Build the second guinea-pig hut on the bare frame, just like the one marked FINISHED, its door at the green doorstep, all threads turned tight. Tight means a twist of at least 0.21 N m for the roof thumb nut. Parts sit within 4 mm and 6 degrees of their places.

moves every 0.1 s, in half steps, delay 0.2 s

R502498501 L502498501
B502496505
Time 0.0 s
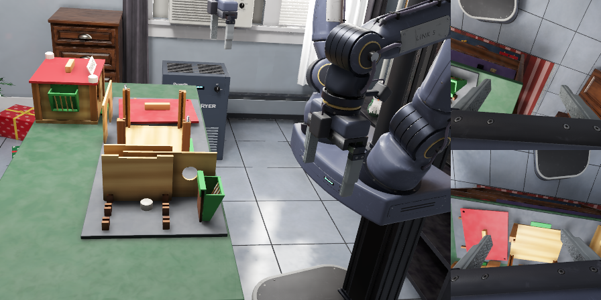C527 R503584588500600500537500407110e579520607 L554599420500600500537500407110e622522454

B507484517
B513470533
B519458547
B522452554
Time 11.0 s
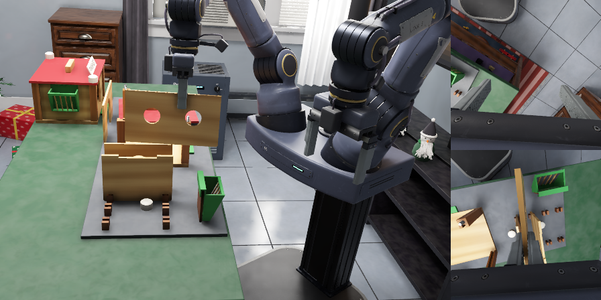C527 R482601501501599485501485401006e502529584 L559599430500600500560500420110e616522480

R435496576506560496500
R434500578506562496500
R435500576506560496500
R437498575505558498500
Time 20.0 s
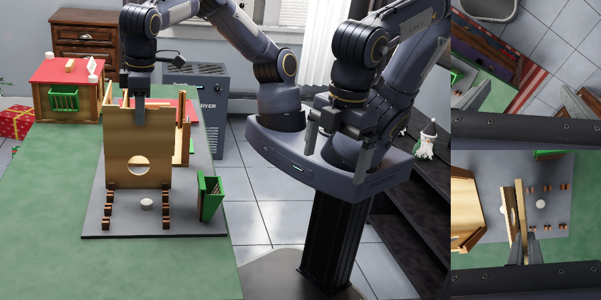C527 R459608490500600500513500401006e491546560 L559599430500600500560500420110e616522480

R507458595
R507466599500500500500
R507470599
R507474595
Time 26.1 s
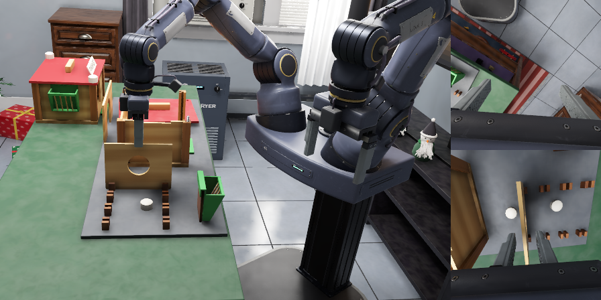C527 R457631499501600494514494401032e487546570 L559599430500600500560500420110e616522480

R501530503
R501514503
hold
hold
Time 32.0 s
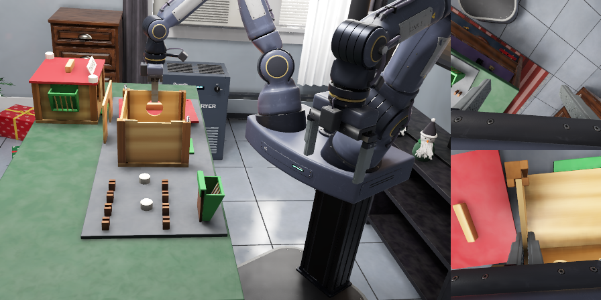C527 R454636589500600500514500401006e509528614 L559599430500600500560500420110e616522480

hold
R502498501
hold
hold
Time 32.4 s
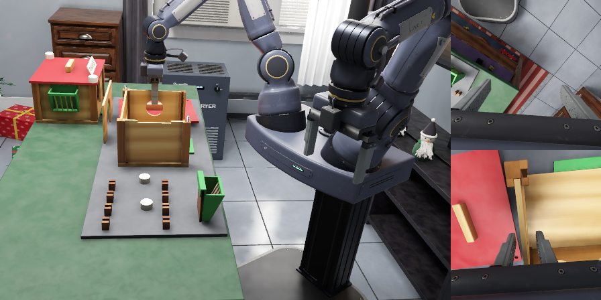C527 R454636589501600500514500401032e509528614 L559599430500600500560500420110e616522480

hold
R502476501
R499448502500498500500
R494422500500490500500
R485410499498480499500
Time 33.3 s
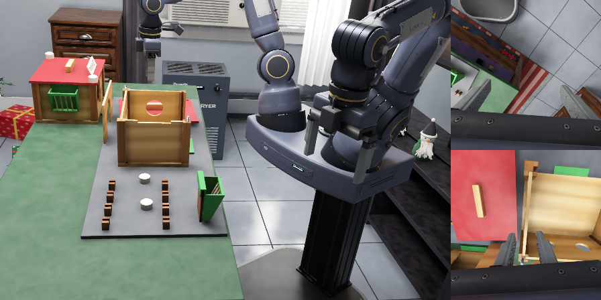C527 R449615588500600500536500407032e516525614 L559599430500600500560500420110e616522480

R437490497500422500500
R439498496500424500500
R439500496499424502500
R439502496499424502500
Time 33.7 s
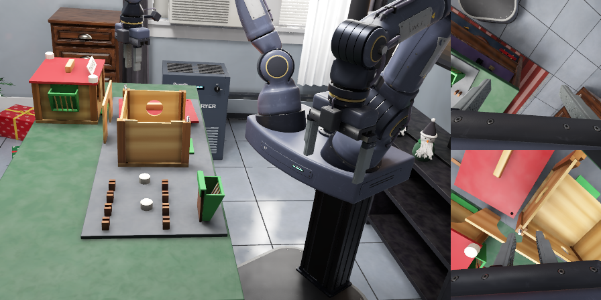C527 R435610587501600500580499440032e507529614 L558599430500600500560500420110e616522480

R442512495499426502500
R446526495499432502500e446548501
R461544496499450502500
R475556499501468503500
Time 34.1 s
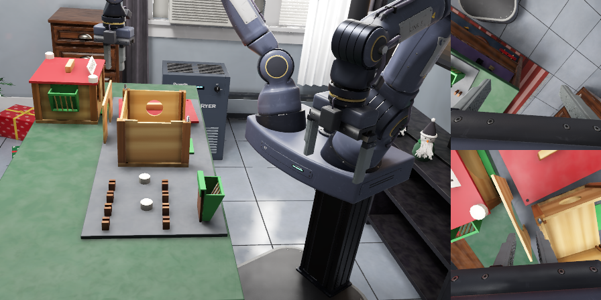C527 R422612586501600499600499491032e495537613 L559599430500600500560500420110e616522480

R487552499501484503500
R497542501500494500500
R502524501
hold
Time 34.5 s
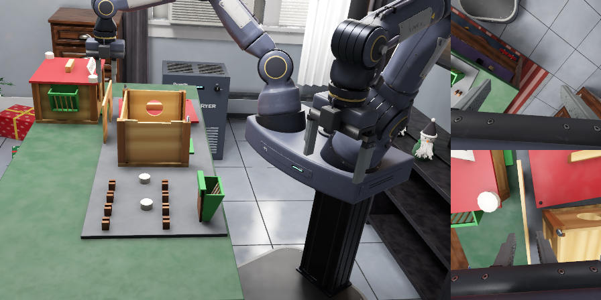C527 R417623585500600500599500512032e488544613 L558599430500600500560500420110e616522480

hold
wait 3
R503496499
hold
hold
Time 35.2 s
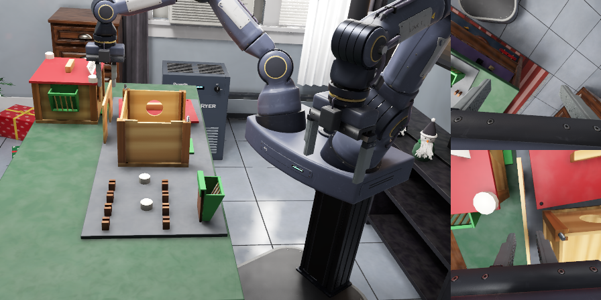C527 R417625585500600500599500512032e487545613 L558599430500600500560500420110e616522480

hold
R504520501
R504540501
R501554503
R502552501500500500468
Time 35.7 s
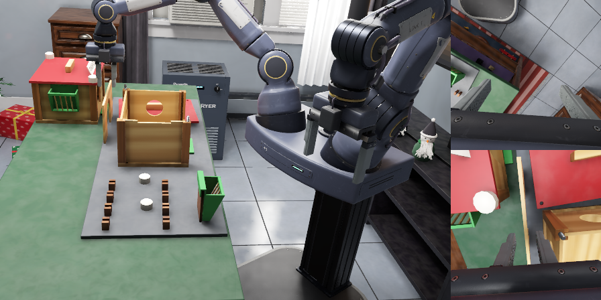C527 R417626585500600500599500512032e487545613 L559599430500600500560500420110e616522480

R502542501
R502526501
R502512501
R504502501
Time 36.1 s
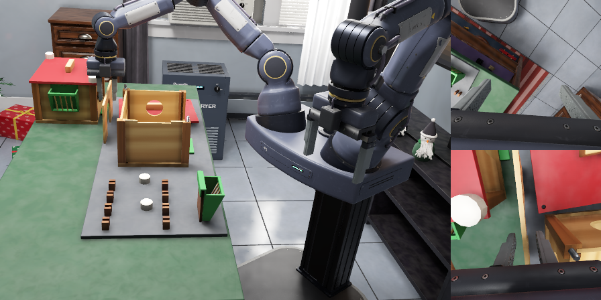C527 R417637585501600500599499512032e484549613 L558599430500600500560500420110e616522480

hold
R502498501
hold
hold
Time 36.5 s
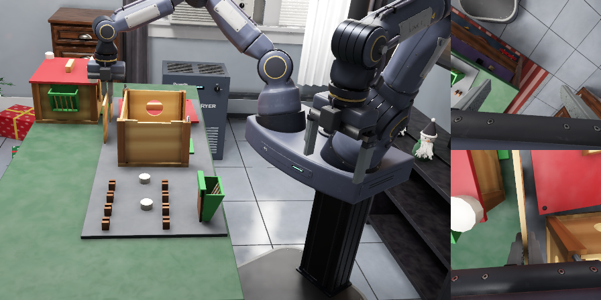C527 R417639585501600500599499512006e484549613 L559599430500600500560500420110e616522480

hold
R502474501
R502448501
R504420500
R507402498
R517392496
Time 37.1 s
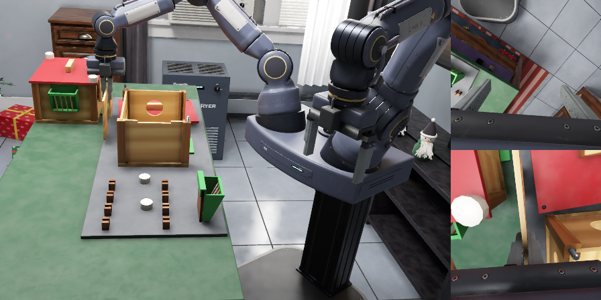C527 R417634586500600500599500512006e485548613 L558599430500600500560500420110e616522480

R527394491
R545406483
R560412478
R576432473
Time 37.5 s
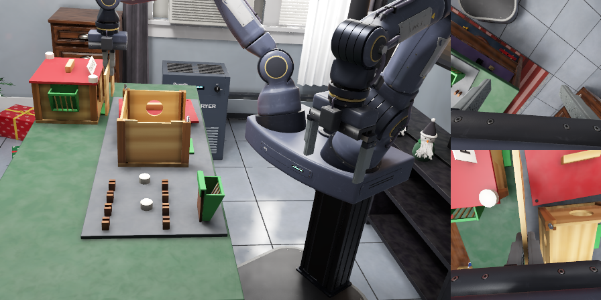C527 R420613584500600500599500512006e492540612 L558599430500600500560500420110e616522480

R589446470500500500500
R596466466
R602480464500498500500
R603492464
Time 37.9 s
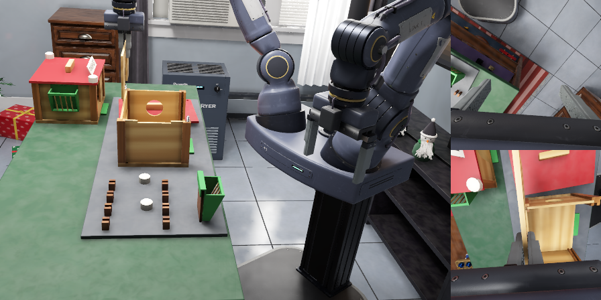C527 R435598579500600500599500512006e505530613 L559599430500600500560500420110e616522480

R603496464
R606498463
R602498464
R592500467
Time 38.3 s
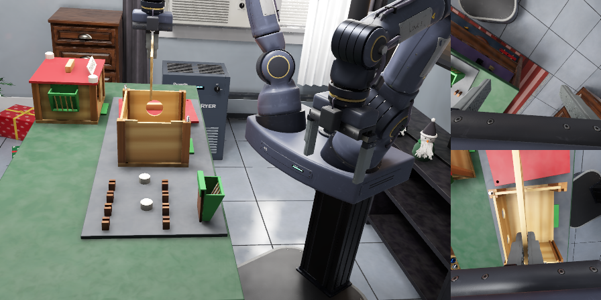C527 R457595571499600500599501513006e521523614 L559599430500600500560500420110e616522480

R580502470
R554508482
R531514491
R514512497498498499500
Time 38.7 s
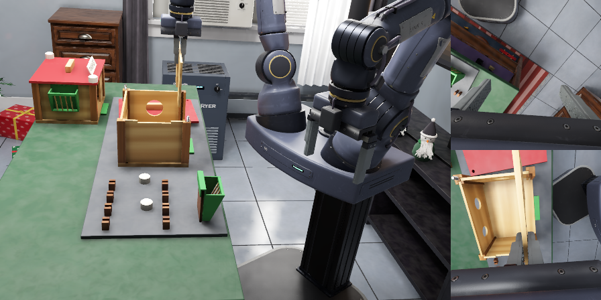C527 R476595564499600500599501513006e533520616 L559599430500600500560500420110e616522480

hold
hold
hold
hold
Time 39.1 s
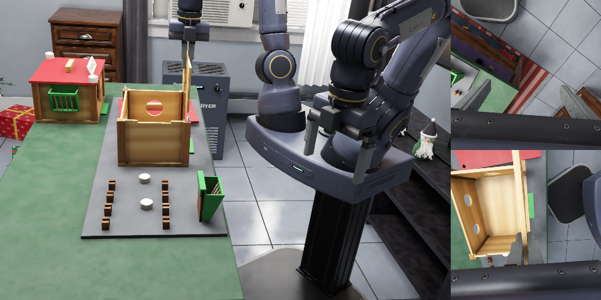C527 R480598562500600499599500514006e534520616 L558599430500600500560500420110e616522480

hold
R499500502
hold
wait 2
R501514503
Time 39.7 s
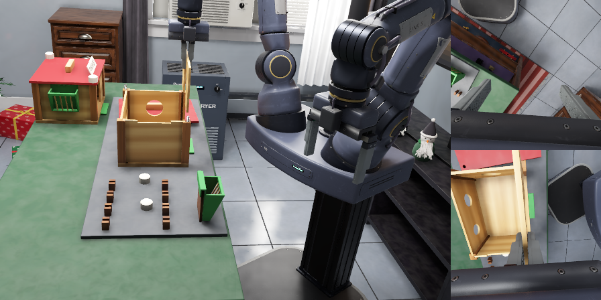C527 R480598562500600499599500514006e534520616 L559599430500600500560500420110e616522480

R501528503501502498500
R501530503
R502528501
R502532501
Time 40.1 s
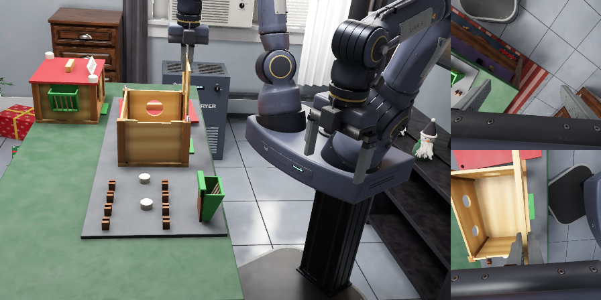C527 R480601562500600500599500513006e533520616 L559599430500600500560500420110e616522480

R501542503
R501564503
R502580501
R502586501
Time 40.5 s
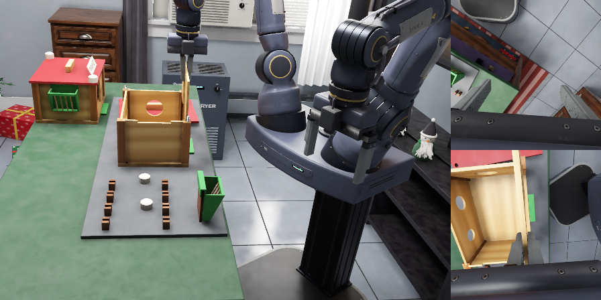C527 R480609562501600500599499513006e530521615 L559599430500600500560500420110e616522480

R501584503e442518495
R501570503e448518497
R502550501e461514496
R502532501e474510494
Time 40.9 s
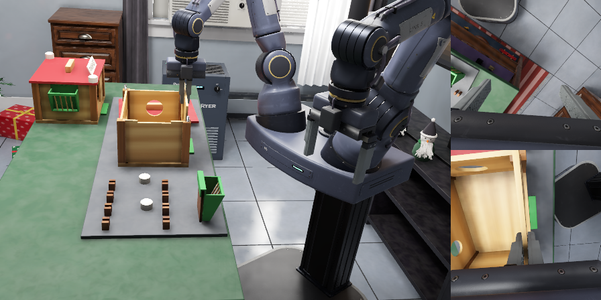C527 R480627562501600500599499513006e519523614 L559599430500600500560500420110e616522480

R502522501e482508497
Re490504498
R502502501
hold
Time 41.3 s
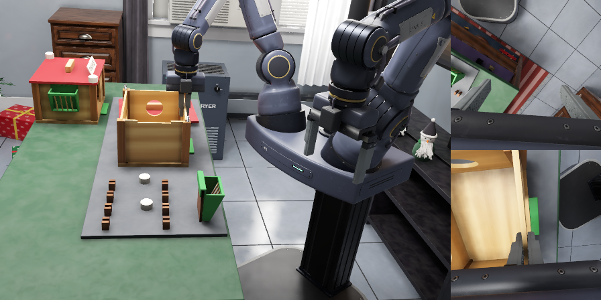C527 R480636562501600500599499513006e512526613 L559599430500600500560500420110e616522480

hold
R502500501500500500526
hold
hold
hold
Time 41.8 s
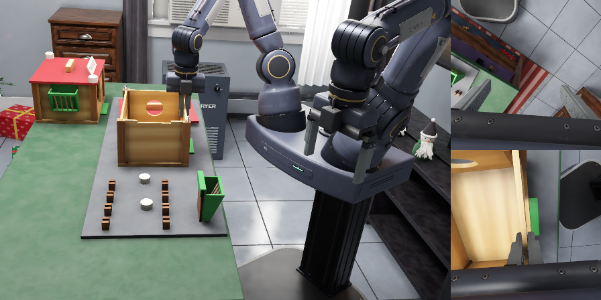C527 R480636562501600500599500513006e512526613 L559599430500600500560500420110e616522480

hold
hold
hold
hold
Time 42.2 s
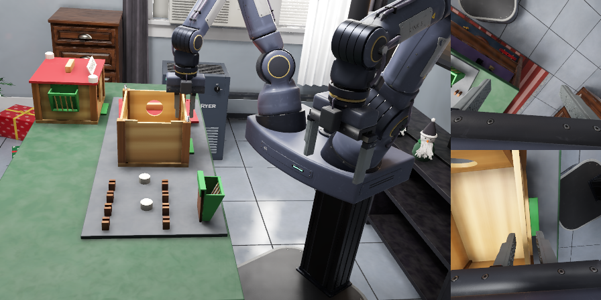C527 R480636562501600500599499513032e512526613 L559599430500600500560500420110e616522480

R501476503
R502448501500498500500
R505422493500494500500
R508408479500490500540
R513414460500480500540
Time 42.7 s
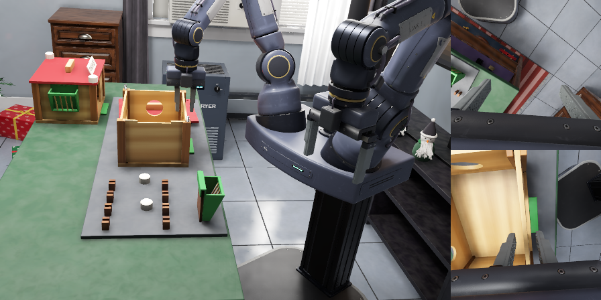C527 R480629562501600500599499514032e516525613 L559599430500600500560500420110e616522480

R517424438500468500540
R523454417500456500540
R528482404500450500540
R530508400500448500540
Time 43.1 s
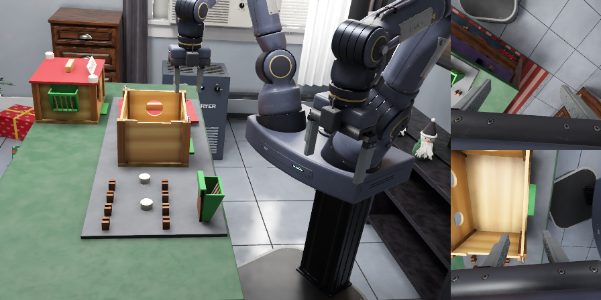C527 R483612552500600500595500532060e522522614 L559599430500600500560500420110e616522480

R530522400500448500529
R529530402499448502500
R528530404497448501500
R528532404498450499500e435546417
